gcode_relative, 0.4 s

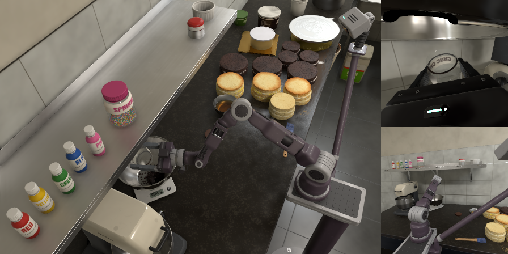R 753 202 1073, 94 34 -3, -34 92 -21, 79. Camera 174 739 2071, 34 -57 -75, -89 -45 -6

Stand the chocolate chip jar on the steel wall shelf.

G91 G1 X-5.3 Y-1.6 Z2.9 A-8.6 B-1.3 C0.8 S72.9
